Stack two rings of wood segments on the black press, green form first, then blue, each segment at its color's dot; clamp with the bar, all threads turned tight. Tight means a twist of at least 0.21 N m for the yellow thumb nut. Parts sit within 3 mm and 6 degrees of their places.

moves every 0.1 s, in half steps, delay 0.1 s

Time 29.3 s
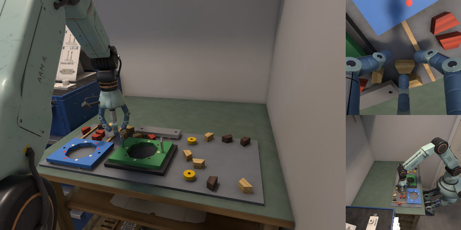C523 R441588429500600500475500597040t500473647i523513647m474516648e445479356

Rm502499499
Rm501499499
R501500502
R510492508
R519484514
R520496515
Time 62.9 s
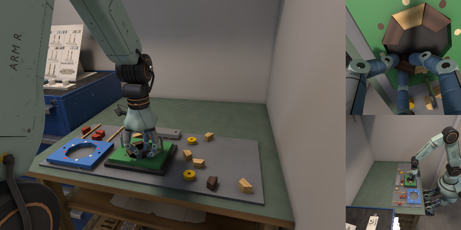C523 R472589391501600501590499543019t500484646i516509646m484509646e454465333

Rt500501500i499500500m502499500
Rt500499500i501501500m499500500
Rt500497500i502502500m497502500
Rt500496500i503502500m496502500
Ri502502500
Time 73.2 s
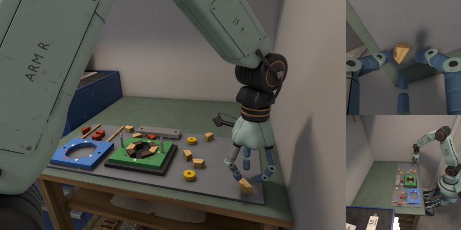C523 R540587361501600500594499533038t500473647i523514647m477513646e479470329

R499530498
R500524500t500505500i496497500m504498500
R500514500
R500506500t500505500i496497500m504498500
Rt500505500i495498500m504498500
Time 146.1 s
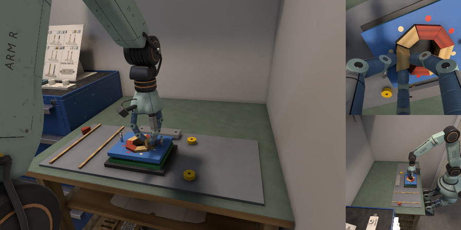C523 R476580395500600500461500592019t500481647i516509647m486508646e454464330

R502510496
R504508495
R502512496
R500516500
R500512500i496495497m501498499
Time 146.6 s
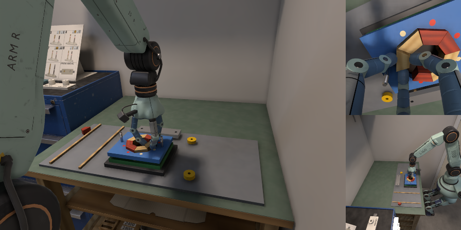C523 R477583394500600500460500592019t500481647i516509647m486508646e455464331

hold
hold
hold
Rt500503499i498497499m501499500
Rt500501500i500499500m500499500
Rt500498500i502501500m498501500
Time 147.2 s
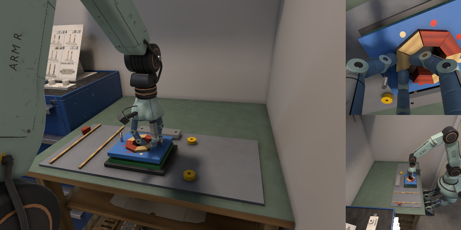C523 R477584394500600500460500592020t500482646i516509646m485508646e455465332

Rt500496500i503501500m497502500
Rt500496500
Rm498501500
Rt500497501
hold
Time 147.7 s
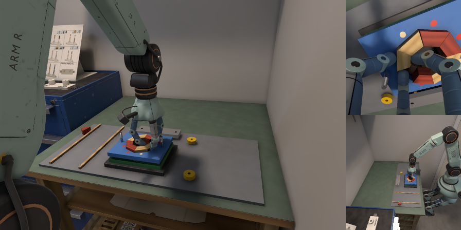C523 R477584394500600500460500592026t500479646i519511647m482510646e455465332

R495486503500498500500t500497501
R485454510500492500500
R466434525497482502500t500499500i501501500m498501500
R436436545492466506500
R414450562489454509500m498501500
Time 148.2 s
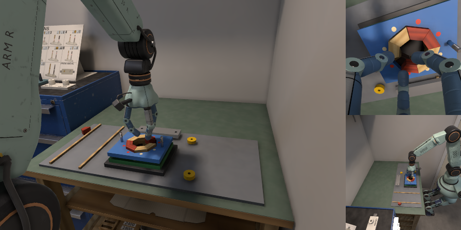C523 R471574398499600498451501587029t500476647i519511647m481511646e453463329

R404470572491448511500
R399488572491448511500
R396500572490448514500
R396508575491450516500
R396516575492452517500
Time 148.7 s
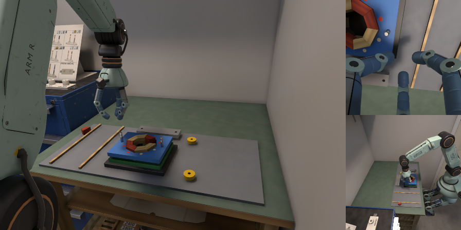C523 R444568417493599486416501554031t500476647i520512647m480511646e448470344

R396524572492454517500
R396532572492456517500
R398540573493458519500
R401548571494460521500
R415556560495466518500
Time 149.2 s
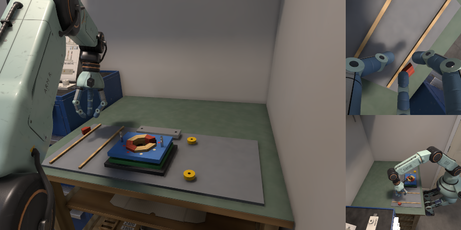C523 R416576437486596474402490515031t500476647i520512647m480511646e438492367

R441560542498478511500
R465550523500488507500
R487524509
hold
R501500502
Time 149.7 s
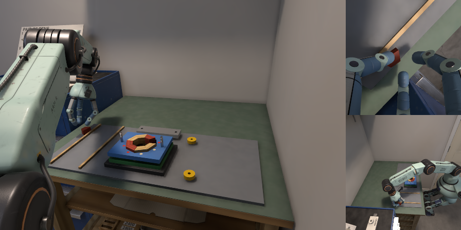C523 R404587444484594469401483500031t500476647i520512647m480511646e430514379

hold
hold
R504512499501500502500
R506524498499500503500
R504528499
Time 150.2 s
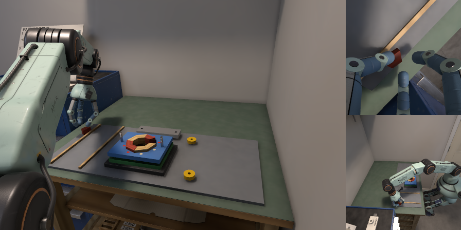C523 R404588444483594470402482500031t500476647i520512647m480511646e430514379

R503524501t500505500i496497500m504498500
R500516500
Rt500505500i496497500m504498500
R500502500t500505500i495498500m504498500
Rt500502499i498499499m502498499
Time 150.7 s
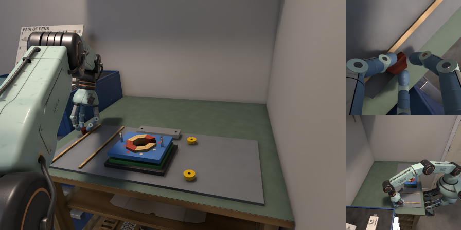C523 R405593444482593469402481500022t500481647i516509647m483510647e431516380

Rt500504498i495498497m505496497
hold
R500494500t500505498i496498498m506495497
R502466499t500505498m505495498
R508438494500496500500
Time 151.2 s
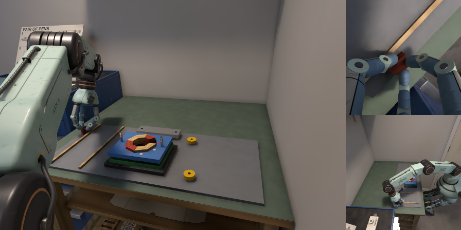C523 R405592444482593469402482500016t500482646i510506644m485510646e431516380

R538430477503488501500m504494498
R570434458503480501500
R592444443500474500500
R603458438500472500500
R608468435500472500500
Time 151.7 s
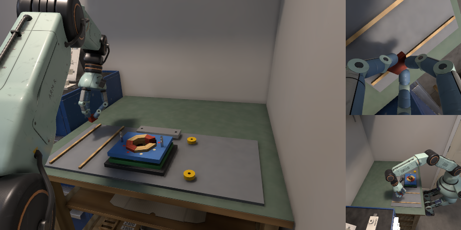C523 R421575434487594469403481484015t500482646i509506644m485510646e437498372

R608474435500472500500
R610480434499472498500
R610486434498474497500
R610492434498476497500
R611498433498476497500m503493498
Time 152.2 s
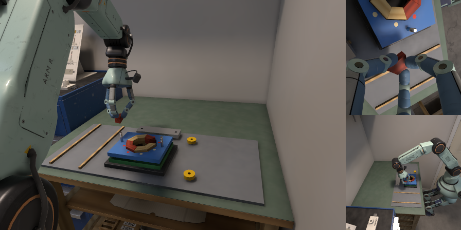C523 R451569416495594467410482461015t500482646i509506644m485510646e449481357

R611506433498476497500
R605516437498480497500
R583530452498486497500
R554540469498490497500
R526528485
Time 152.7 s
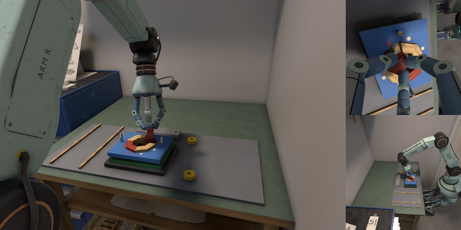C523 R478574400503594465418483446016t500482646i509506644m484510647e456474348

R507510496
hold
hold
R503504501
R504510502498500501500
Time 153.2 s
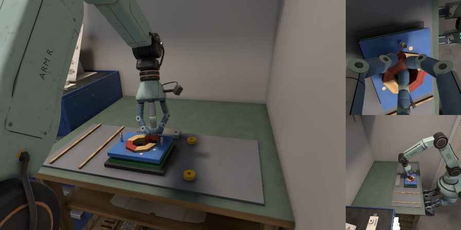C523 R480576399504594465418483445016t500482646i509506644m484510647e457474348

R501514502
R497514499
R492510498
R487506499
R490508499
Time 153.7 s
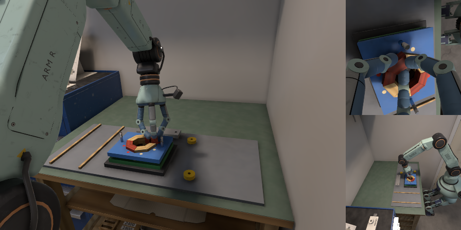C523 R479579399504593464418482445016t500482646i509506644m484510647e458476350

R496514501
R500520500
R504520499
hold
hold
